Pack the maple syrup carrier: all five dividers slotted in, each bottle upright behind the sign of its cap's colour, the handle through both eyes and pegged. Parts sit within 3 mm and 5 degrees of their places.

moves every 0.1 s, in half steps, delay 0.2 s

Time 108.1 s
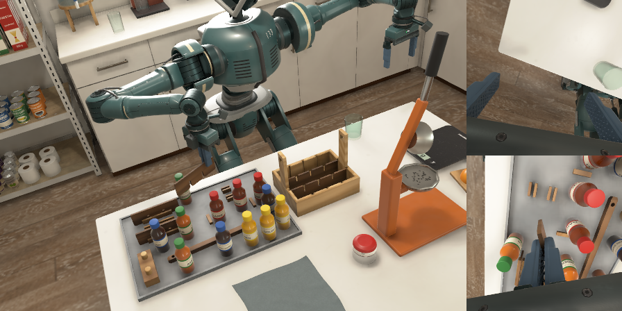C537 R458696503500600499577500436004e385646519 L623683594500600500414500449110e608645666

R597460531501464499500
R597462531500464500500
R599462530500464500500
R597462528501464499500e602456471
R599462527501464499500e599458479
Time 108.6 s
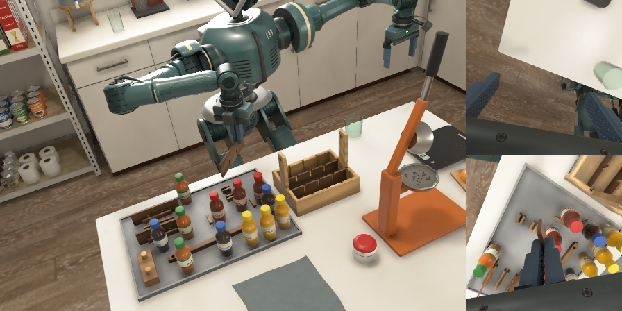C537 R484685511499600500594501466004e410633504 L623683594500600500414500449110e608645666

R600464526500464497500e604464488
R600478526499464499500e605476492
R600492526499464499500e605484498
R594510524500466500500
R584528522500468500500
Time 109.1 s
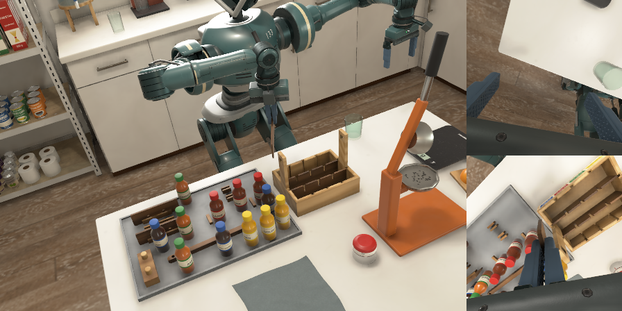C537 R514678518500600500600500502004e439625500 L623683594500600500414500449110e608645666

R573556518500472497500
R561578515500478497500
R554592513500480500500
R550596511500482500500
R547594511499482499500e555544507
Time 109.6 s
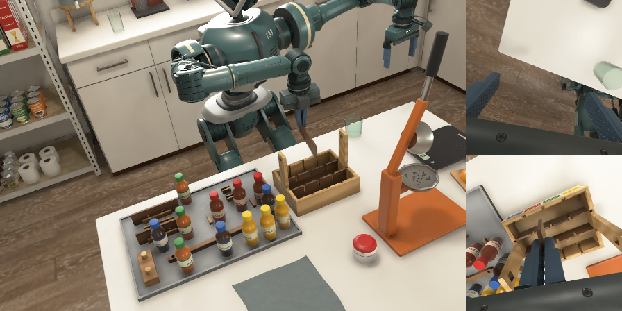C537 R531694523499600500597500524004e460633500 L623683594500600500414500449110e608645666

R543586510499484499500
R534564508499488499500
R522542504500492500500
R510518502
hold
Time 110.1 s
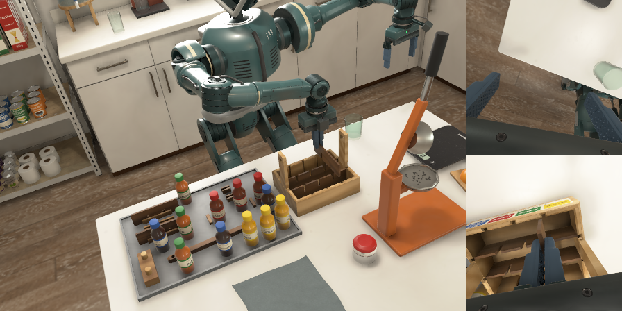C537 R542714525500600500593500536004e472643502 L623683594500600500414500449110e608645666

R499500499499500499500
hold
hold
R500510500
R499524501
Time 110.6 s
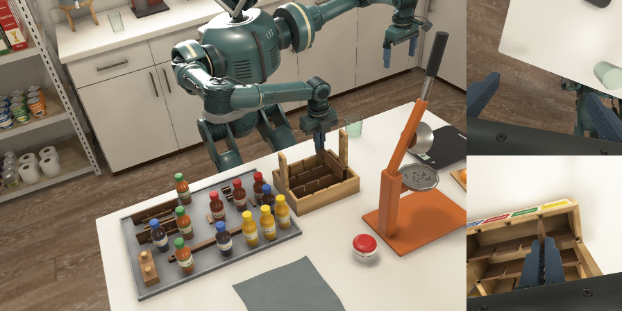C537 R542715525500600500593500537004e472643502 L623683594500600500414500449110e608645666

R499538501
R500548500
R500552500
R500550500
R500538500
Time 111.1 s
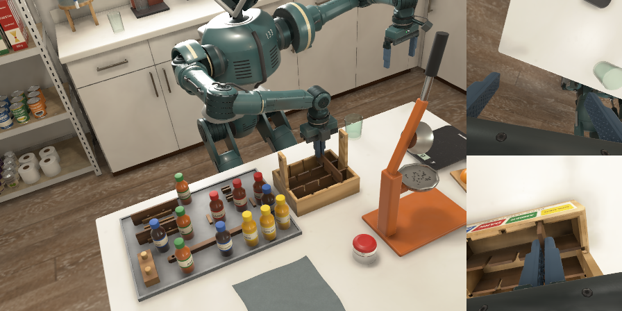C537 R542725525500600500593500537004e473649502 L623683594500600500414500449110e608645666

R500526500
R500514500
R500506500500500500512
R500502500
hold
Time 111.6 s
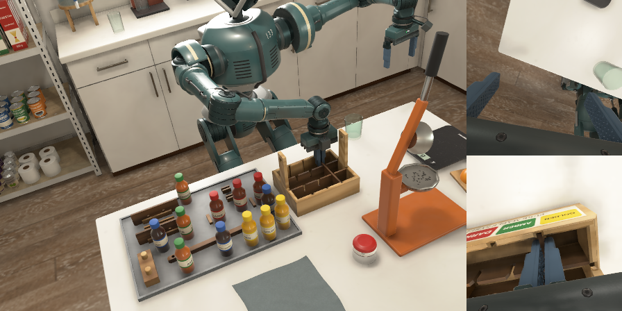C537 R542731525500600500593500537004e474653502 L623683594500600500414500449110e608645666

hold
R500496500
R500484500
R499466499
R493440498500502500500
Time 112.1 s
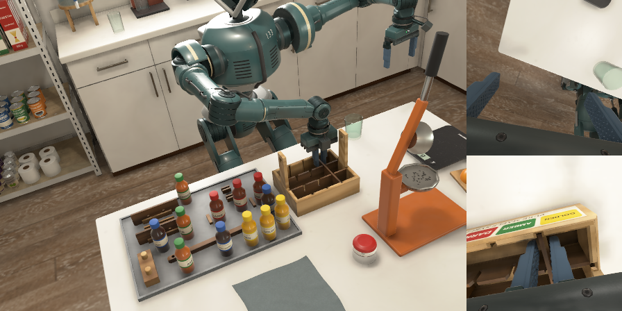C537 R542729525500600500593500537016e474652502 L623683594500600500414500449110e608645666

R482422498500506500500
R459426493500516500500
R435444491500524500505e436454482
R416464487500530500500
R403478484500534500500
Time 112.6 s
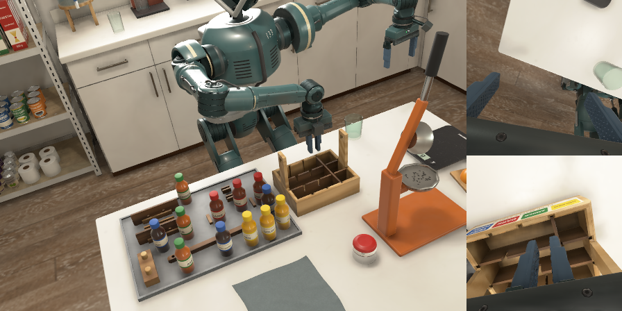C537 R533713524500600499596500526021e464641499 L623683594500600500414500449110e608645666

R396484483501536501500
R395486484501538501500
R393488482501538501500
R395488481501536501500e388492509
R395486481501538501500
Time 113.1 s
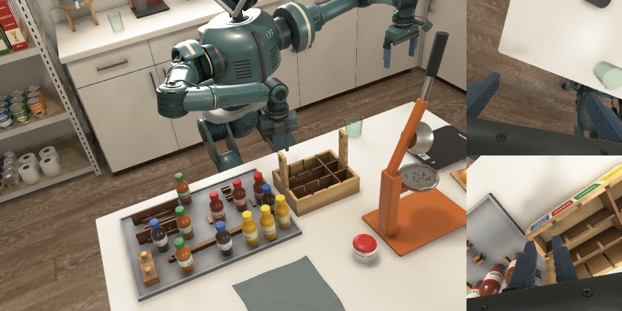C537 R506708520501600500600499493021e435638496 L623683594500600499414499449110e608645666

R396486480499538501500
R396486480499536501500
R395486478501536501500
R397488477501538501500
R395488475501538501500
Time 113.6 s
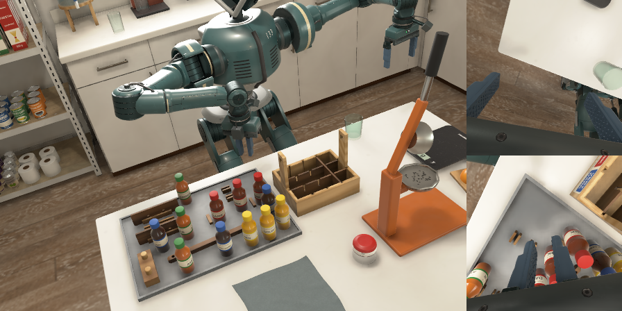C537 R474704514501600500590499456021e403640506 L623683594500600499414499449110e608645666

R395486475500538503500
R395486473500538503500
R397486471499536501500
R397486468500536500500
R399486467501538501500e456550580
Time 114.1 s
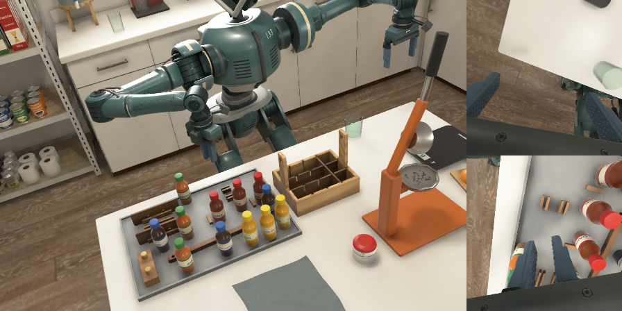C537 R446700508501600499569499428021e376653529 L623683594500600499414499449110e608645666

R397490463500538503500e469548570
R407502462500534503500e477538558
R416516462500532503500e485526546
R433542466500526503500e489516536
R452566473499518501500e493512531
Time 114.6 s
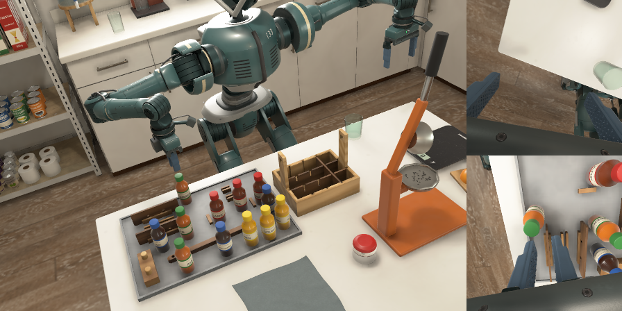C537 R424700500501600500545500411021e368664547 L623683594500600500414500449110e608645666

R473586484499510501500e494506524
R489592494e498498510
R496574498e500498503
R500546500
R501522499
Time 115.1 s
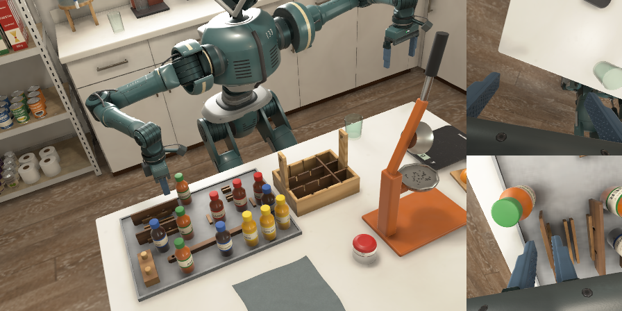C537 R417722496500600500536500407021e367665552 L623683594500600500414500449110e608645666

hold
hold
hold
R499514501
R499530501501500499500
R500538500
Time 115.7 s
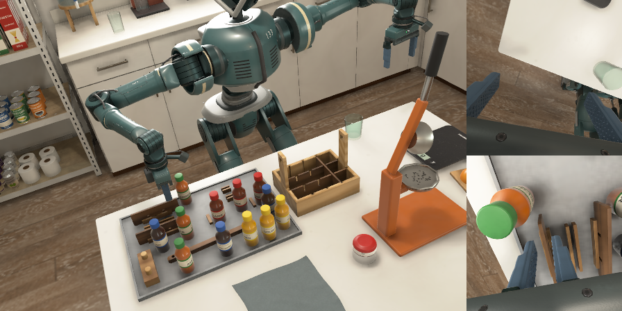C537 R417725496500600499536500407021e367665552 L623683594500600500414500449110e608645666

R500534500
R500520500
hold
hold
R500500500500500500479
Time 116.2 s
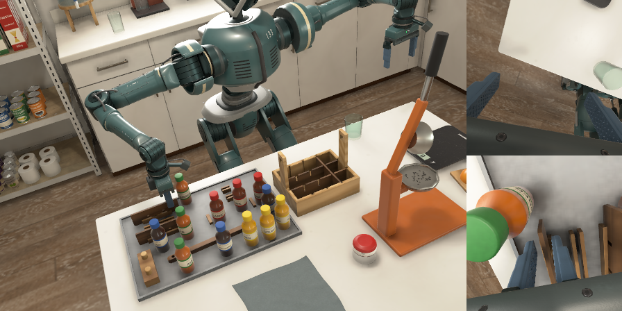C537 R417732496500600500536500407021e367664551 L623683594500600500414500449110e608645666

hold
hold
hold
hold
hold
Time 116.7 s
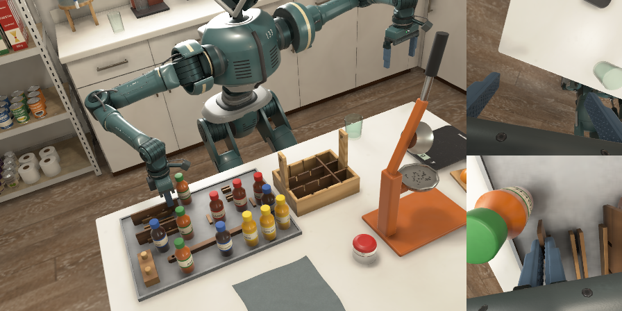C537 R417732496500600500536500407004e367664551 L623683594500600500414500449110e608645666

R500496500
R500482500
R504464499
R514440498500506500500
R531424496500512500500
R557428492500520500500
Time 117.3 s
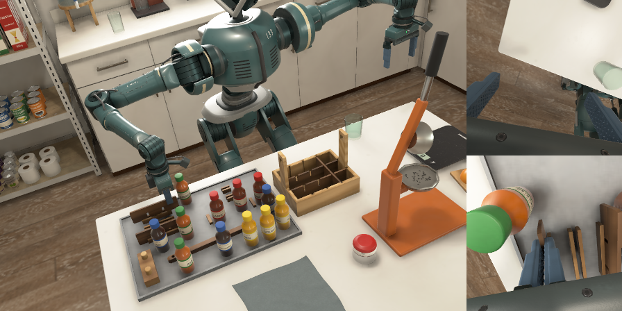C537 R417726496501600500536500407004e367664551 L623683594500600500414500449110e608645666

R580442488500528500500
R596450487500534500500
R603454489500538500500
R605454489500540500500
R604456491499538499500
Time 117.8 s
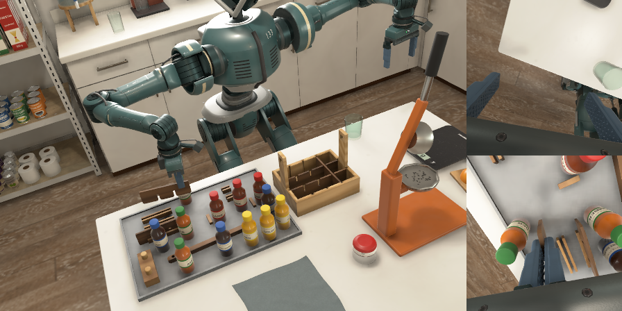C537 R436709493500600500512500401004e375655531 L623683594500600500414500449110e608645666

R607456494500538497500e572442425
R605458495501540499500e581438431
R605460495500540500500
R608466498499540499500
R606466499499540499500
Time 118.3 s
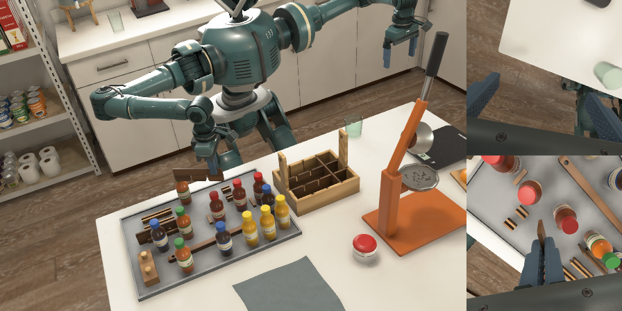C537 R465697491500600500476500403004e395640511 L623683594500600500414500449110e608645666

R608464501499538499500
R607464504500538500500e601456472
R607466504500540500500e603458481
R606472505499540499500e603466489
R606480508499540499500e602476495
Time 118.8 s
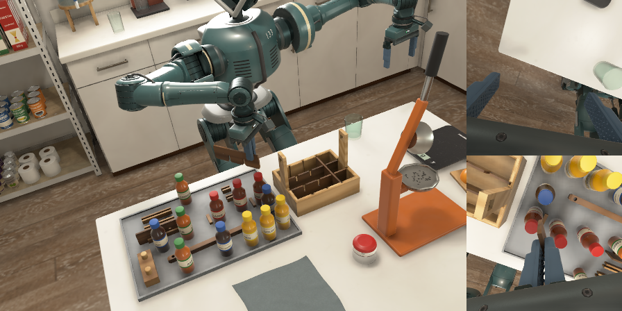C537 R494687491500600500443500418004e422628501 L623683594500600500414500449110e608645666

R606490510500538500500e603484499
R606500510500538500500e603490505
R596520511499536499500
R584540511499532499500
R563566508499524499500
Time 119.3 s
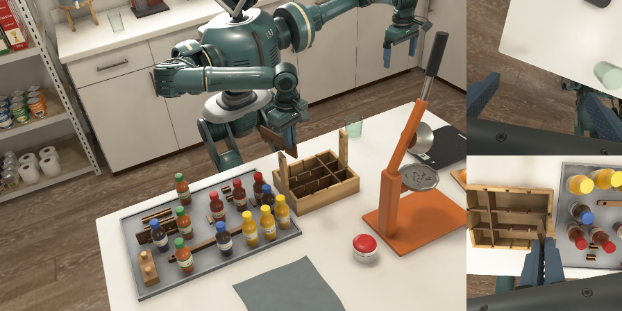C537 R523684493500600500417500444004e451625500 L623683594500600500414500449110e608645666

R545588505500516500500
R534604505500512500500
R528600504499510499500
R520578504499508499500
R513548502
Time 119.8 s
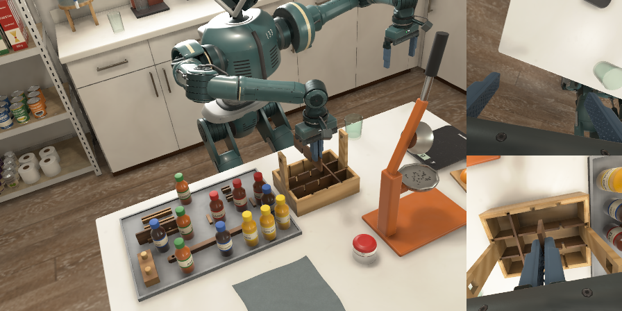C537 R537706495499600500408500460004e465636500 L623683594500600500414500449110e608645666

R506522500500502500500
hold
R500500500
hold
R500502500
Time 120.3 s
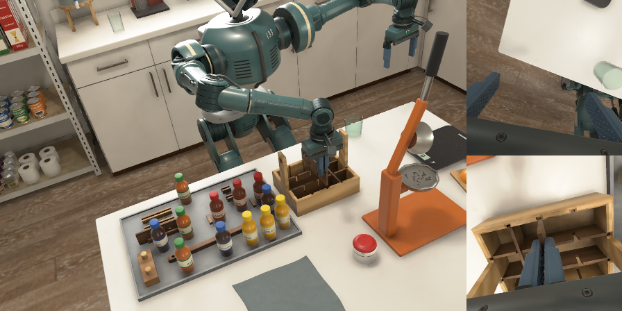C537 R540715495500600500407500463004e468640500 L623683594500600500414500449110e608645666

R501518501500500497500
R501536504
R500552503
R501560501
R500554500e510522502
R500540500
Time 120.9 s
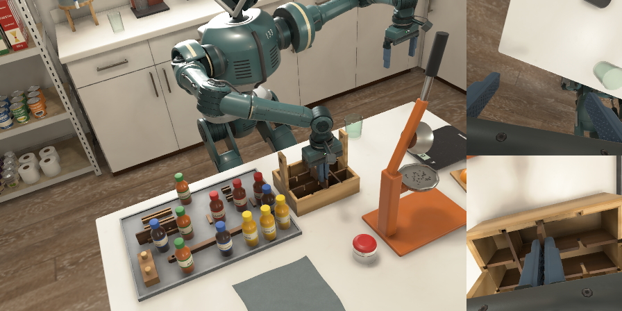C537 R540725495501600500407501464004e469645500 L623683594500600500414500449110e608645666

R501520501
R500506500500500500512
R500500500
hold
hold
